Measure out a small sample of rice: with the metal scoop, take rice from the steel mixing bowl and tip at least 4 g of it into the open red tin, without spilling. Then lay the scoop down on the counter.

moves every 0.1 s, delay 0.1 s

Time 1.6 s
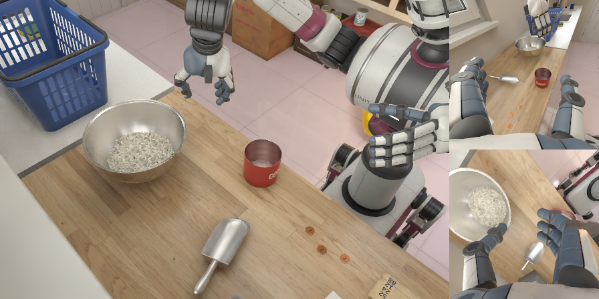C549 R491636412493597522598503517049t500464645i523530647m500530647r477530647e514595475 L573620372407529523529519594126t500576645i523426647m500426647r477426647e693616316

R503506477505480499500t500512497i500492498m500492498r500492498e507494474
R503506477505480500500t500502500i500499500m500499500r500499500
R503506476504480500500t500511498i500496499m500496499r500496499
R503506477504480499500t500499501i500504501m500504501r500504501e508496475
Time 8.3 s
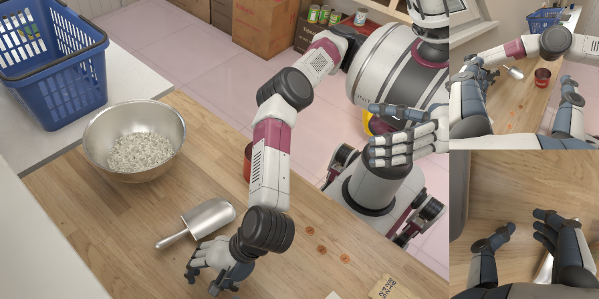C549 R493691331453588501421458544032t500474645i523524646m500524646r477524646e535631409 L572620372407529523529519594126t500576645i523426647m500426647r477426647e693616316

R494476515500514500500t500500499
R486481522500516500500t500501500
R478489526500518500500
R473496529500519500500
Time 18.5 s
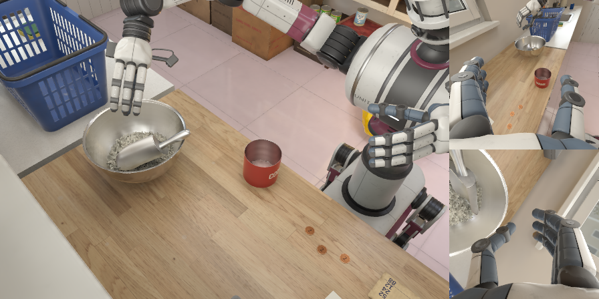C549 R450636405493565425517426435028t500476645i523522647m500522647r477522646e507616507 L572620372407529523529519594126t500576645i523426647m500426647r477426647e693616316

R513518525502495481500
R513520521502495482500
R512521517502495482500
R512522513502495481500
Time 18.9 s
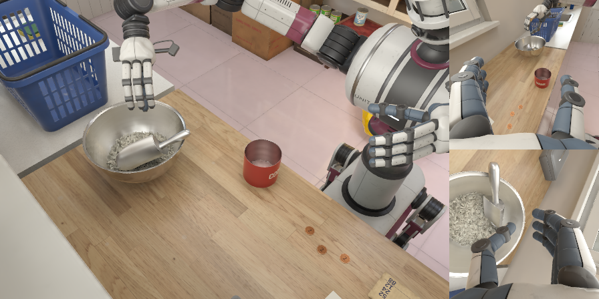C549 R456644415515566426501425434028t500476645i523522647m500522647r477522646e506621509 L572620372407529523529519594126t500576645i523426647m500426647r477426647e693616316

R512522509502495481500
R512522506502496482500
R511522503502496483500e494513491
R510521500501496485500e492517490
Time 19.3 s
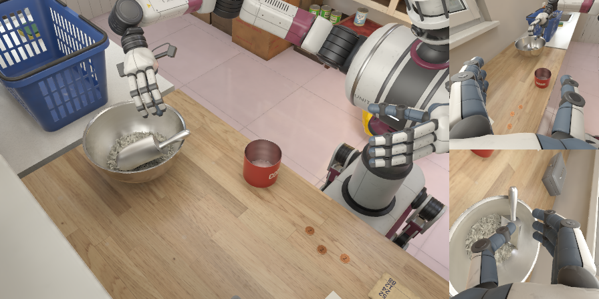C549 R461653418536561429486429431028t500476645i523522647m500522647r477522646e504626506 L572620372407529523529519594126t500576645i523426647m500426647r477426647e693616316

R508518498501497487500e494515491
R507514497501498490500e495510492
R505509497501499493500e497506494
R503507498501499496500e498506496
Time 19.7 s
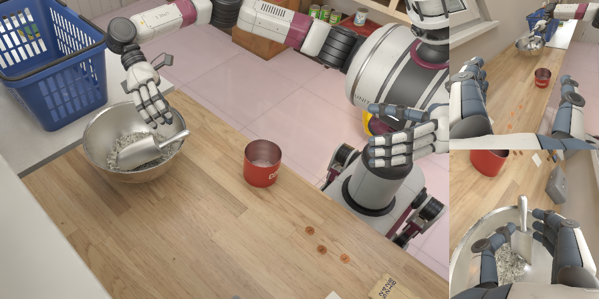C549 R465660418549554432477433430028t500476645i523522647m500522647r477522646e502630503 L572620372407529523529519594126t500576645i523426647m500426647r477426647e693616316

R501503499
hold
hold
hold
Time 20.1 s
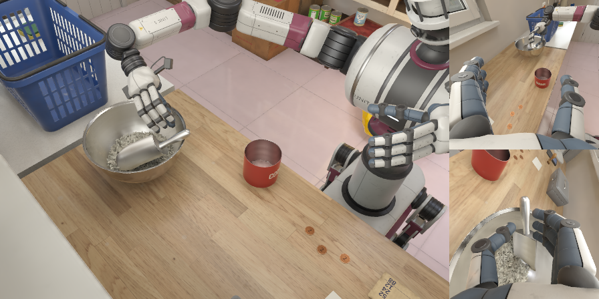C549 R466661417551553433476434429028t500476645i523522647m500522647r477522646e501631502 L573620372407529523529519594126t500576645i523426647m500426647r477426647e693617316

hold
hold
hold
hold
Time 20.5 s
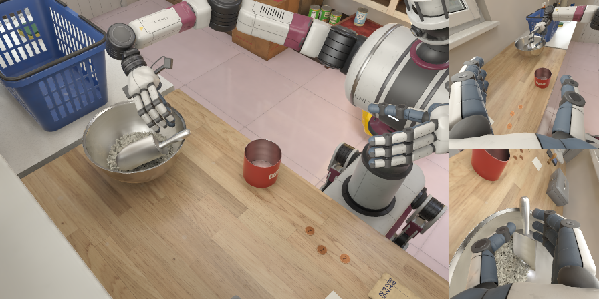C549 R466661417551553432476434429028t500476645i523522647m500522647r477522646e501631502 L572620372407529523529519594126t500576645i523426647m500426647r477426647e693617316

hold
hold
hold
hold
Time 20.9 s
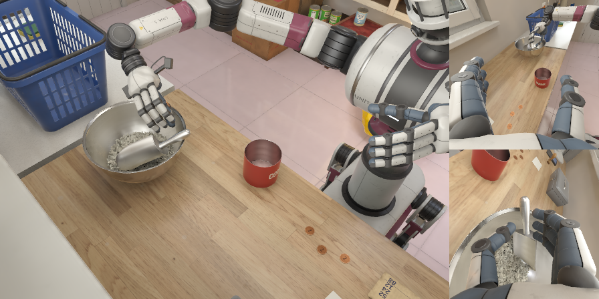C549 R466661417551553432476434429028t500476645i523522647m500522647r477522646e501631502 L572620372407529523529519594126t500576645i523426647m500426647r477426647e693617316

hold
R501503496
R503507492
R506511487501499500500e497508495
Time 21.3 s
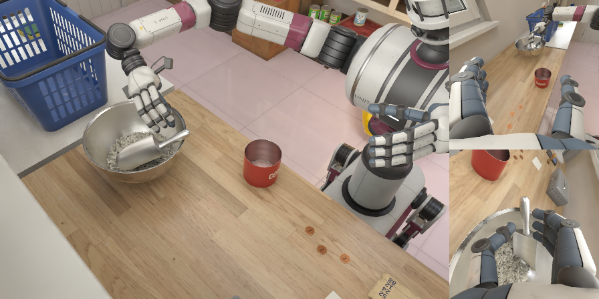C549 R466662416551553432476434429028t500476645i523522647m500522647r477522646e501632502 L573620372407529523529519594126t500576645i523426647m500426647r477426647e693617316

R507513484e496511493
R506512486e496509494
R505509490500500500500e498506497
R503506494
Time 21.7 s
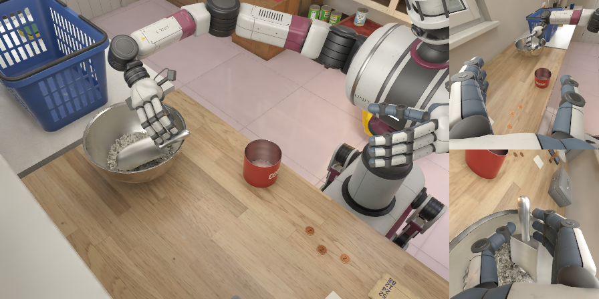C549 R468667411552554434476434428028t500476645i523522647m500522647r477522646e500635500 L572620372407529523529519594126t500576645i523426647m500426647r477426647e693616316

R502503496
hold
hold
Rt500499500
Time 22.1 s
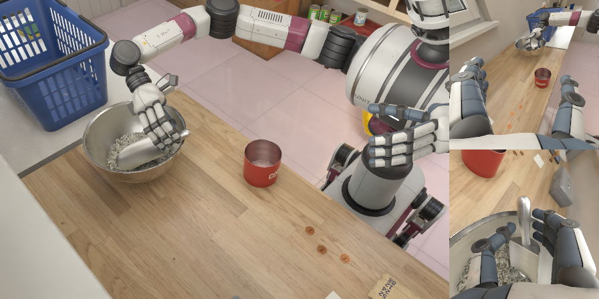C549 R469668409551554433476434428028t500476645i523522647m500522647r477522646e500636500 L572620372407529523529519594126t500576645i523426647m500426647r477426647e693616316

hold
hold
hold
Rt500499500
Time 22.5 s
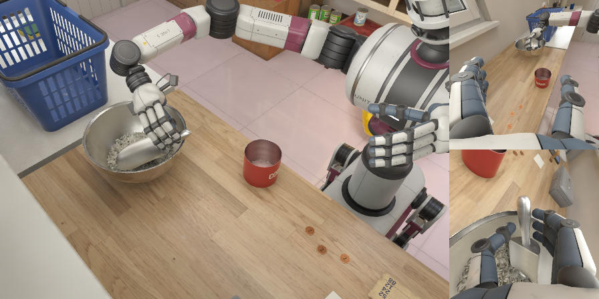C549 R469668409552554434476434428028t500476645i523522647m500522647r477522646e500636500 L572620372407529523529519594126t500576645i523426647m500426647r477426647e693616316

hold
Rt500499500
hold
hold
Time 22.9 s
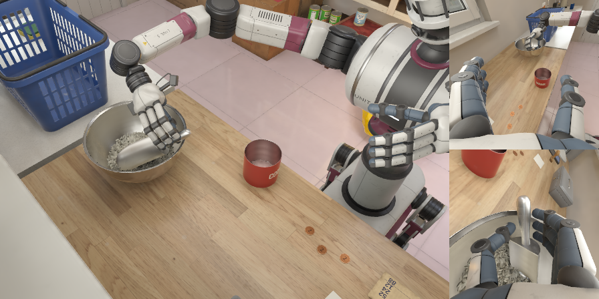C549 R469668409552554433476434428029t500476645i523522647m500522647r477522646e500636500 L572620372407529523529519594126t500576645i523426647m500426647r477426647e693616316

hold
hold
hold
hold
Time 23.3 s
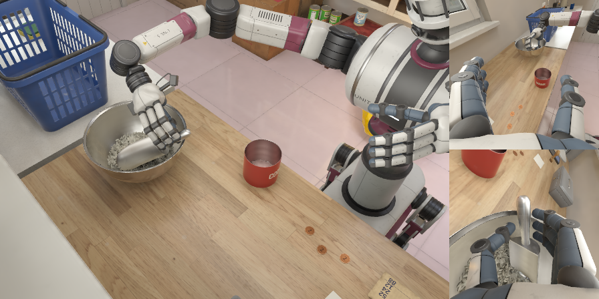C549 R469668409552554433476434428029t500475645i523522647m500522647r477522646e500636500 L572620372407529523529519594126t500576645i523426647m500426647r477426647e693616316

hold
hold
hold
hold
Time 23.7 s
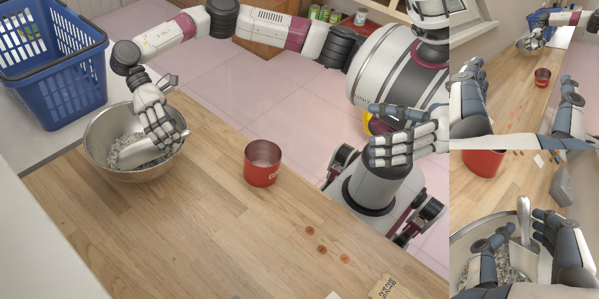C549 R469668409551554433476434428029t500475645i523522647m500522647r477522646e500636500 L572620372407529523529519594126t500576645i523426647m500426647r477426647e693616316

hold
hold
hold
hold
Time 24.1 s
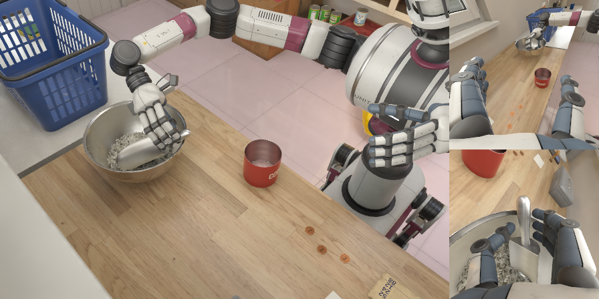C549 R469668409551554433476434428029t500475645i523522647m500522647r477522646e500636500 L572620372407529523529519594126t500576645i523426647m500426647r477426647e693616316

hold
hold
hold
hold
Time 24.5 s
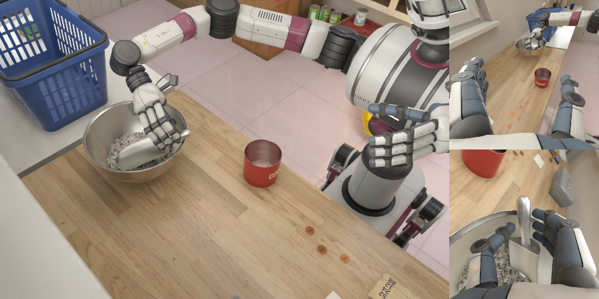C549 R469668409551554433476434428029t500475645i523522647m500522647r477522646e500636500 L572620372407529523529519594126t500576645i523426647m500426647r477426647e693616316

hold
hold
hold
hold
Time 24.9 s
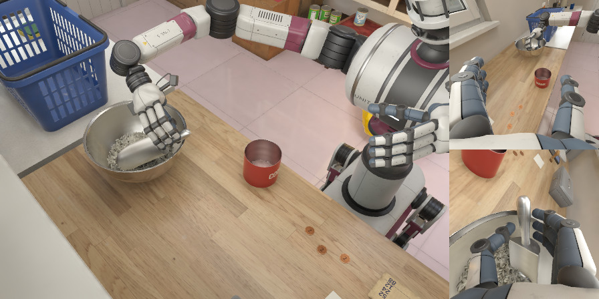C549 R469668409551554433476434428029t500475645i523522647m500522647r477522646e500636500 L572620372407529523529519594126t500576645i523426647m500426647r477426647e693616316

hold
hold
hold
hold
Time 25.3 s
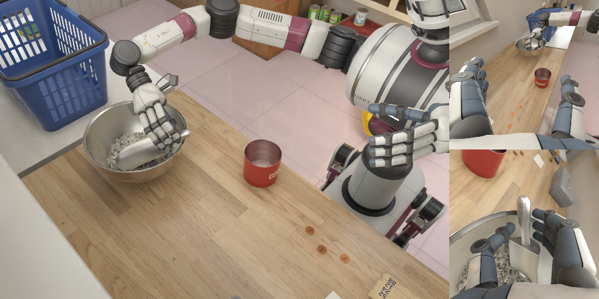C549 R469668409551554433476434428029t500475645i523522647m500522647r477522646e500636500 L572620372407529523529519594126t500576645i523426647m500426647r477426647e693616316

hold
hold
hold
hold
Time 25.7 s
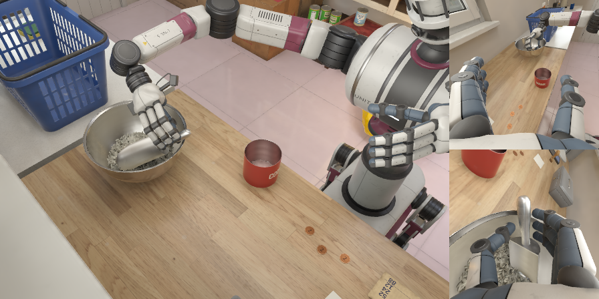C549 R469668409551554433476434428029t500475645i523522647m500522647r477522646e500636500 L572620372407529523529519594126t500576645i523426647m500426647r477426647e693616316

hold
hold
hold
hold
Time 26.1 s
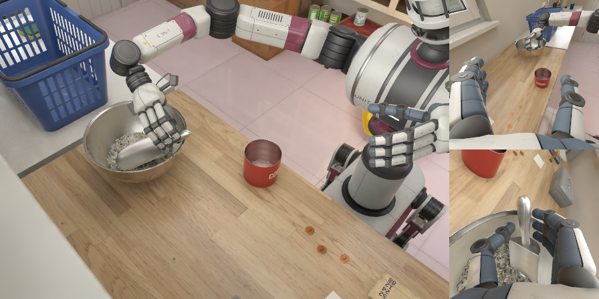C549 R469668409551554433476434428029t500475645i523522647m500522647r477522646e500636500 L572620372407529523529519594126t500576645i523426647m500426647r477426647e693616316

hold
hold
hold
hold
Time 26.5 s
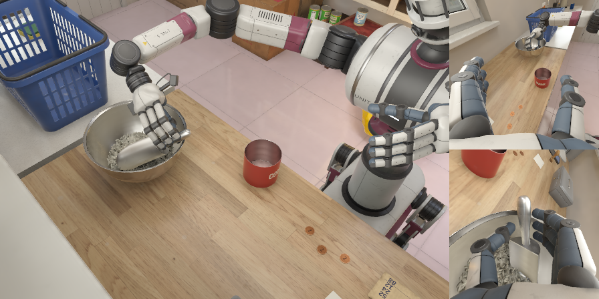C549 R469668409551554433476434428029t500475645i523522647m500522647r477522646e500636500 L572620372407529523529519594126t500576645i523426647m500426647r477426647e693616316

Rt500505500i500495500m500494500r500495500
hold
Rt500505500i500495500
Rt500505500i500499500m500494500r500495500
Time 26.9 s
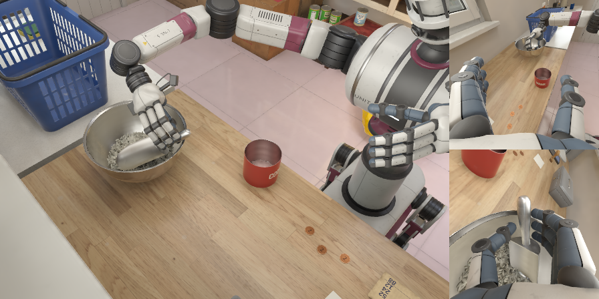C549 R469668409551554433476434428021t500479645i523519647m500518647r477519646e500636500 L572620372407529523529519594126t500576645i523426647m500426647r477426647e693616316

Rt500505500m500494500r500495500
Rt500505500m500494500
Rt500499500m500499499r500495500
Rt500499500r500495500
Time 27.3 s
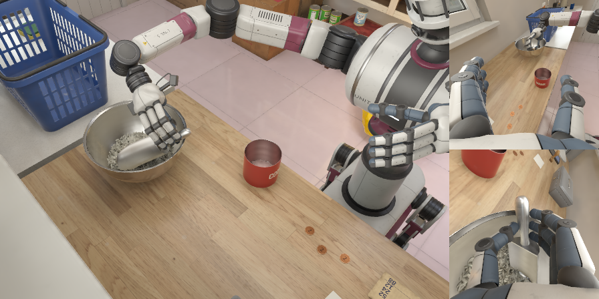C549 R469668409551554433476434428014t500482645i523518647m500515648r477514647e500636500 L572620372407529523529519594126t500576645i523426647m500426647r477426647e693616316

Rt500506498i500496499m500494498r500498499
Rt500518493i500491497m500489497r500494497
Rt500527487i500486495m500484495r500490495
Rt500528485i500486494m500484493r500488494
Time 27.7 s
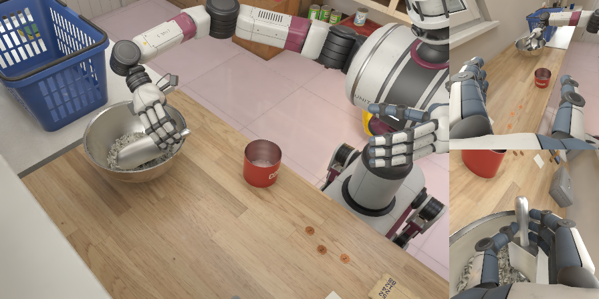C549 R469668409552554434476434428011t500484645i523516646m500513647r477512646e500636500 L572620372407529523529519594126t500576645i523426647m500426647r477426647e693616316

Rm500483493r500488495
R500498500500499500500t500526486i500485494
R500495500501499501500
R500491499502498502500
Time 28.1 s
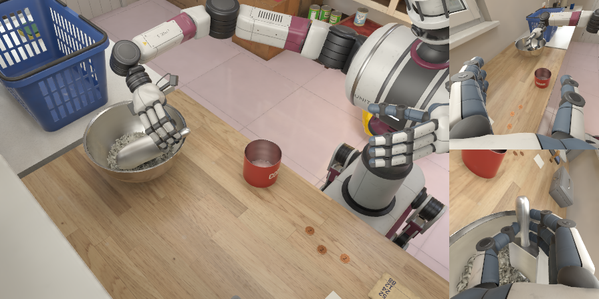C549 R469667409552554434477435428010t500485644i523516646m500513647r477511646e500635499 L572620372407529523529519594126t500576645i523426647m500426647r477426647e693616316

R500488500502497503500
R499486503503494505500
R498486506504492507500
R498488509505489509500
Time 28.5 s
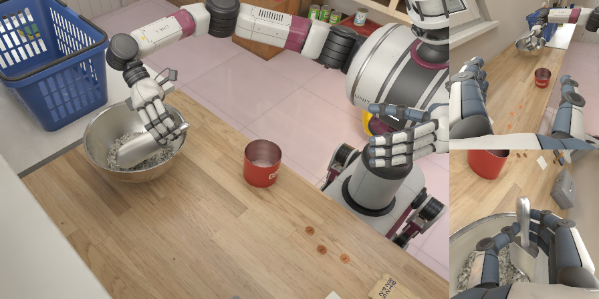C549 R469663410553560440485436424009t500486644i523516646m500512647r477511646e499632495 L572620372407529523529519594126t500576645i523426647m500426647r477426647e693616316

R498491512506488510500
R498495514506487511500
R497497515507486512500
R497498516507485513500
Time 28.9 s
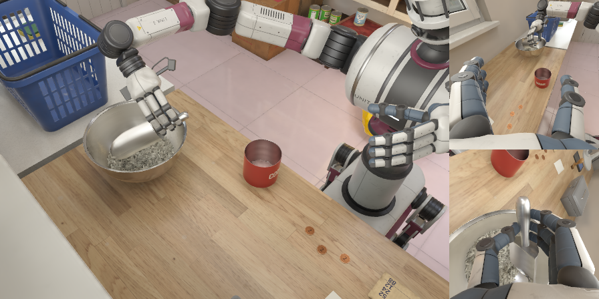C549 R468660416553572454508442419009t500486644i523516646m500512647r477512646e500627491 L572620372407529523529519594126t500576645i523426647m500426647r477426647e693616316

R498498517506486513500
R499498517506486513500
R498498517505487513500
R498498516505487514500
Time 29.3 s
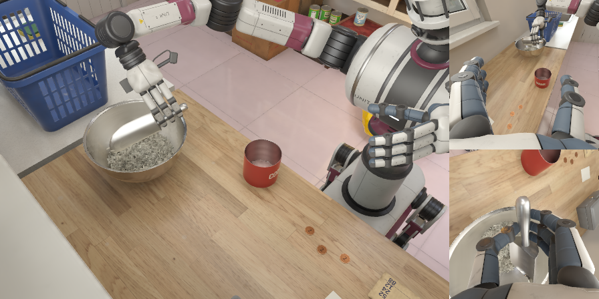C549 R467659423546584471534454418009t500486644i523516646m500512647r477512646e501623491 L572620372407529523529519594126t500576645i523426647m500426647r477426647e693616316

R498498517504488514500
R499498518503488514500
R499498518503488514500
R499498517502488514500
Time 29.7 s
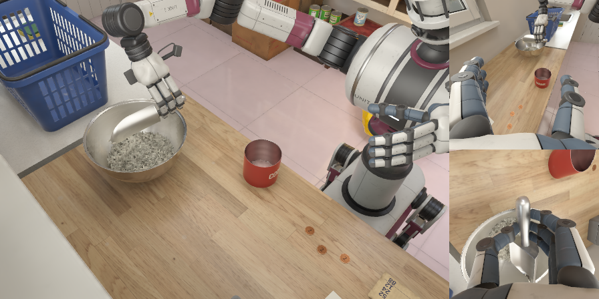C549 R466659431532593483556467424009t500486644i523516646m500512647r477512646e503621497 L572620372407529523529519594126t500576645i523426647m500426647r477426647e693616316

R499498517502489514500t500524487i500486495r500487494
R499498517502489514500
R497498516502489513500
R495498513502489511500
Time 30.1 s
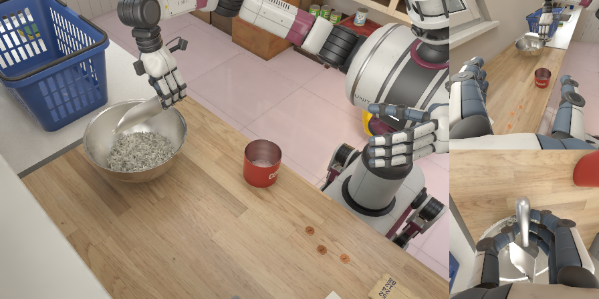C549 R465658438514598490573483434009t500486644i523516646m500512647r477512646e505621505 L572620372407529523529519594126t500576645i523426647m500426647r477426647e693616316

R493498510504489510500
R490497507506488509500
R488496504508487509500
R487496502508486509500
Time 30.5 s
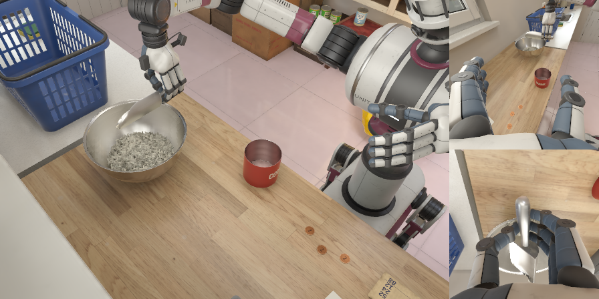C549 R461658442501600497585498447009t500486644i523516646m500512647r477512646e505619506 L572620372407529523529519594126t500576645i523426647m500426647r477426647e693616316

R486497501509486509500
R485496501508486509500
R485496501508486509500
R486496502507486510500
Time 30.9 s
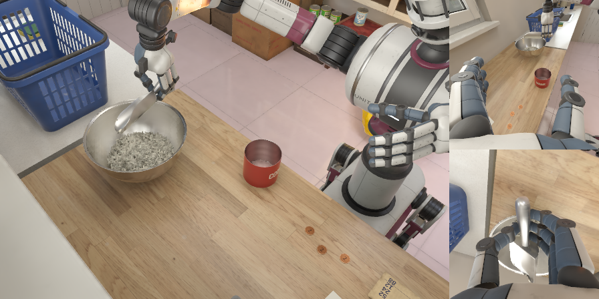C549 R455656443488599509593514467009t500486644i523516646m500512647r477512646e505617502 L572620372407529523529519594126t500576645i523426647m500426647r477426647e693616316

R486497502507486510500
R486497503506485511500
R486497502506485511500
R487496502506485510500
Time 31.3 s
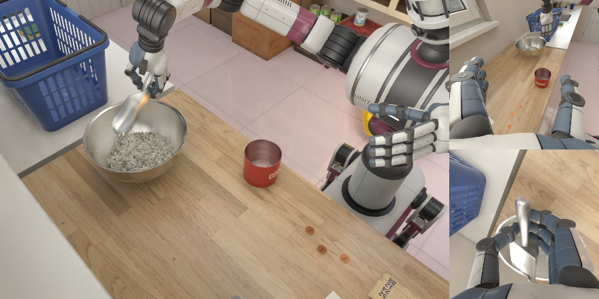C549 R448655444471595514595531489009t500486644i523515646m500512647r477512646e506616503 L572620372407529523529519594126t500576645i523426647m500426647r477426647e693616316

R487494501506486509500
R487493499507486508500e499502500
R487492498509486507500
R488491496511487505500
